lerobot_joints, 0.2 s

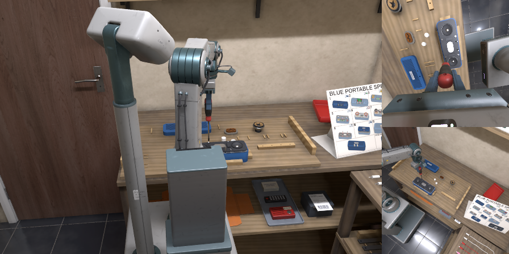R joints 5 -2 -13 107 0 74 -99, 420 -114 266, 2 0 -100, -99 14 -2, 31. Torso joints 412. Base. Camera -734 58 820, 87 -7 -49, -10 -99 -2
{"j1.pos": 5.0, "j2.pos": -1.8, "j3.pos": -12.6, "j4.pos": 106.9, "j5.pos": 0.2, "j6.pos": 74.0, "j7.pos": -99.4, "grip.pos": 28, "t1.pos": 412.4, "forward.pos": 0.0, "left.pos": 0.0, "turn_left.pos": 0.0}

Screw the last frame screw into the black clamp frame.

{"j1.pos": 4.8, "j2.pos": -1.8, "j3.pos": -13.5, "j4.pos": 106.9, "j5.pos": 1.0, "j6.pos": 74.2, "j7.pos": -128.4, "grip.pos": 0, "t1.pos": 412.4, "forward.pos": 0.0, "left.pos": 0.0, "turn_left.pos": 0.0}
